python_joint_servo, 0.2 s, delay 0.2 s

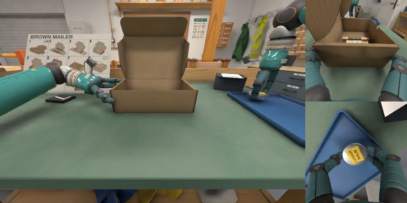R joints 78 71 -55 76 -96 89 -102, 567 -405 884, 2 -3 -100, 55 -83 4, 52, tips 0 -38 145, 12 31 146, -12 31 146. L joints 52 31 -4 69 -76 88 -167, 552 111 895, -3 -96 -26, -100 4 -1, 126, tips 0 89 136, 12 -89 137, -12 -87 138. Torso joints 440. Base. Head 0 24. Camera 197 0 1013, 91 0 -41, 0 -100 0
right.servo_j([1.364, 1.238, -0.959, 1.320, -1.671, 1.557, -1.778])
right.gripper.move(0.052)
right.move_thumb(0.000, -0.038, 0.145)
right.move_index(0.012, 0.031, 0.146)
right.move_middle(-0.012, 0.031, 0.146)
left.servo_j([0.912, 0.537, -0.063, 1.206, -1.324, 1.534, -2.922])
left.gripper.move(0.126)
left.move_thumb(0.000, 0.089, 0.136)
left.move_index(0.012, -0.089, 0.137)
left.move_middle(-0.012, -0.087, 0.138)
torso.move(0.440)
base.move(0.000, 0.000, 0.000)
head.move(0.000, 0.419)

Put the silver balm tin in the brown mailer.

right.servo_j([1.450, 1.297, -0.917, 1.430, -1.608, 1.680, -1.762])
right.gripper.move(0.037)
right.move_thumb(0.000, -0.023, 0.142)
right.move_index(0.012, 0.018, 0.144)
right.move_middle(-0.012, 0.019, 0.144)
left.servo_j([0.912, 0.538, -0.064, 1.208, -1.324, 1.534, -2.921])
left.move_thumb(0.000, 0.076, 0.143)
left.move_index(0.012, -0.081, 0.141)
left.move_middle(-0.012, -0.079, 0.142)
head.move(0.000, 0.417)
